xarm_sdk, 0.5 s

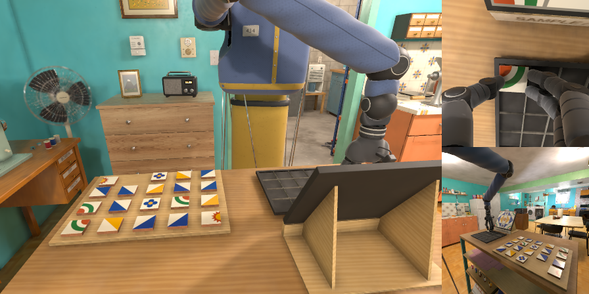R 578 300 893, 0 1 -100, 24 -97 -1, 35, tips 0 -29 177, 15 29 178, -15 28 178. Camera 1231 0 1296, -91 -15 -39, -16 99 -2
arm.set_servo_cartesian([577.9, 300.5, 893.2, -179.6, 0.0, 13.9])
arm.set_gripper_position(197)
arm.move_thumb(0.0, -29.3, 176.8)
arm.move_index(15.2, 28.8, 178.3)
arm.move_middle(-15.2, 28.3, 177.7)

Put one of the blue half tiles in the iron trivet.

arm.set_servo_cartesian([587.4, 253.1, 925.1, -179.6, 0.0, 13.9])
arm.set_gripper_position(213)
arm.move_thumb(0.0, -31.2, 176.1)
arm.move_index(15.2, 29.8, 178.3)
arm.move_middle(-15.2, 28.6, 177.7)
